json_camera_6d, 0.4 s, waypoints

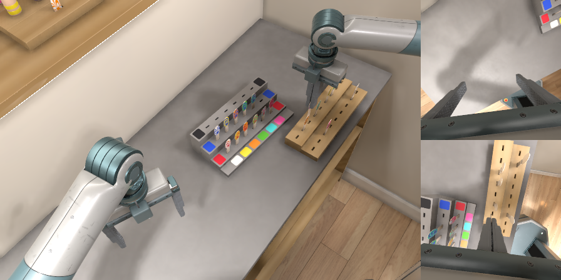R 290 -108 1052, 8 57 82, 77 48 -41, 1. L -127 183 786, 8 56 82, 88 -43 21, 128. Base. Camera 952, -8 -56 -82
{"right": {"position": [0.290, -0.108, 1.052], "rotation": [0.629, -0.668, 0.397, 0.773, 0.482, -0.413], "gripper": 0.001}, "left": {"position": [-0.127, 0.183, 0.786], "rotation": [-0.475, -0.702, 0.531, 0.876, -0.434, 0.209], "gripper": 0.128}, "base": [0.000, 0.000, 0.000]}

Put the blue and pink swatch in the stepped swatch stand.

{"right": {"position": [0.178, -0.183, 1.046], "rotation": [0.674, -0.667, 0.319, 0.728, 0.525, -0.440], "gripper": 0.000}, "left": {"position": [-0.128, 0.183, 0.786], "rotation": [-0.475, -0.702, 0.531, 0.876, -0.435, 0.208], "gripper": 0.128}, "base": [0.000, 0.000, 0.000]}
